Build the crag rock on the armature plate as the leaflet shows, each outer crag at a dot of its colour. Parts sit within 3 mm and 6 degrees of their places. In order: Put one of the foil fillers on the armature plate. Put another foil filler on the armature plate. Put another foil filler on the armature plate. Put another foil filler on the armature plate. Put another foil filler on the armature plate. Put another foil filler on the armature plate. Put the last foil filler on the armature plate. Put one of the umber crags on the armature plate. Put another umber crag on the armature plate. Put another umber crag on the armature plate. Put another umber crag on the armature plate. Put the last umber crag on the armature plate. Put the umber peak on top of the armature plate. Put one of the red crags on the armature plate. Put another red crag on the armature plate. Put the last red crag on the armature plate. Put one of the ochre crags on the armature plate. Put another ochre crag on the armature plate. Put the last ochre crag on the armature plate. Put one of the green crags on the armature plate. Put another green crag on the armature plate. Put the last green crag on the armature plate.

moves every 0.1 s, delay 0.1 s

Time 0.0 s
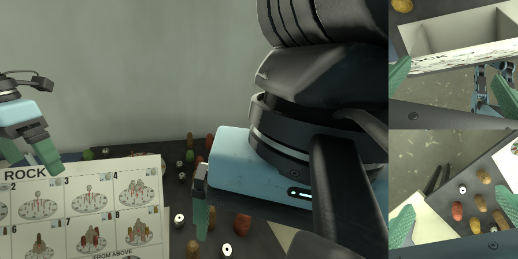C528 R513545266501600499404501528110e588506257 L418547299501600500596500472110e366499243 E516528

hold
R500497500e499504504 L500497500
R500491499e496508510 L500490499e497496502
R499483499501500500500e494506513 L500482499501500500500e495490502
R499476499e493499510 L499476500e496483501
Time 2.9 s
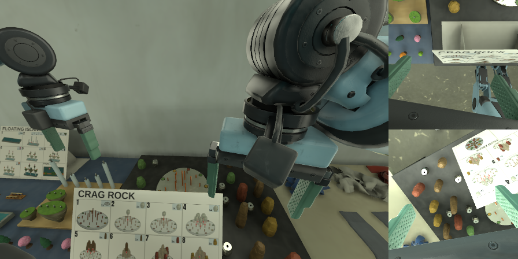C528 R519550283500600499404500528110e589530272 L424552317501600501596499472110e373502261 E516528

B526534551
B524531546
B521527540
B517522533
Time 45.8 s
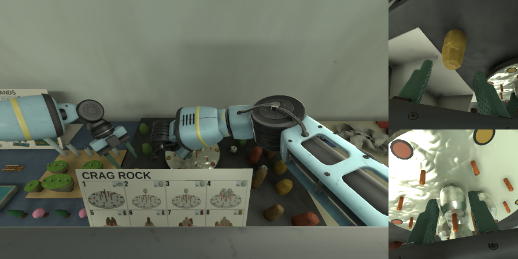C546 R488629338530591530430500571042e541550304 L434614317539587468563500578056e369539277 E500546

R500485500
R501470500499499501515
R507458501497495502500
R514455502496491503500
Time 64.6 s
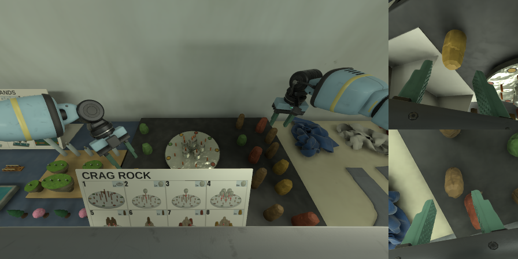C546 R593611363500600499401500516050e609543289 L434614316539587468563500578056e369539277 E500546

hold
R499515499500501500492
R498529499
R498529499500500499500
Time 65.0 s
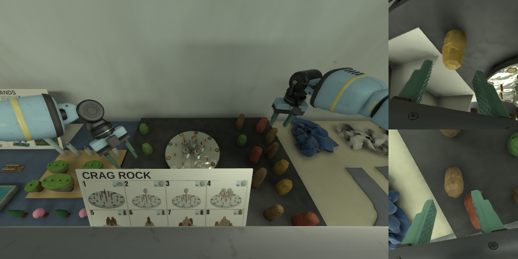C546 R593613363500600500401500516043e609544289 L434614317539587468563500578056e369539277 E500546

R499518500
R500510500
R500506500
hold
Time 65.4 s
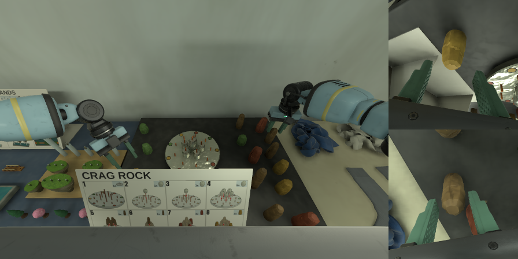C546 R593622363501600500401501516042e608548290 L434614317539587468563500578056e369539277 E500546

hold
R500500500500500500460
R500500500500500500460
R500500500500500500465
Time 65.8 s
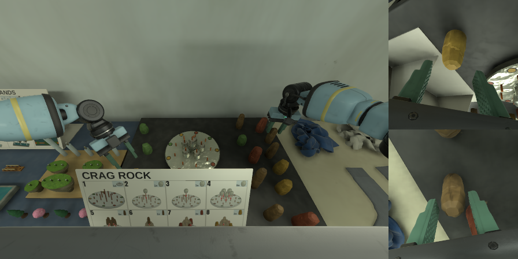C546 R593623363501600500401501516035e608548290 L434614317539587468563500578056e369539277 E500546

hold
hold
hold
R499487500
R497475499
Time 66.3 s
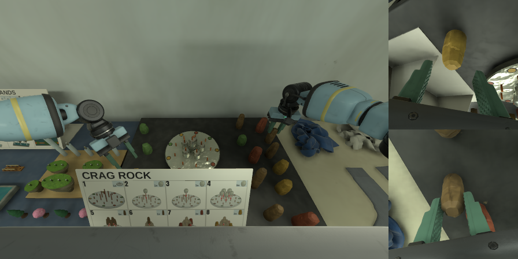C546 R592622363501600500401501516029e608548290 L434614316539587468563500578056e369539277 E500546

R487469499
R474471498e497483502
R459473498e491483506
R450477497e487486508
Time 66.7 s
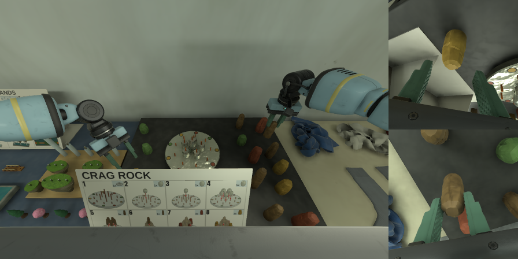C546 R585610362501600500401501516029e608542290 L434614316539587468563500578056e369539277 E500546

R445482497500500501500e482490511
R443486496e479492513
R442487497e475493514
R443491496e472495515
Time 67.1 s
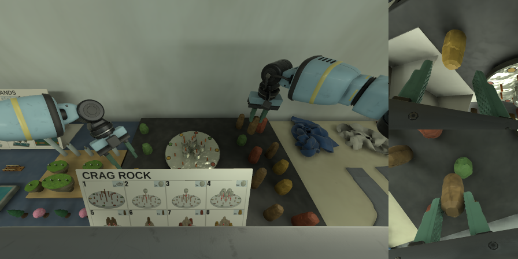C546 R558602361500600500401500516029e598537296 L434614316539587468563500578056e369539277 E500546

R442491497e468494514
R442493496
R442494496
R443496496
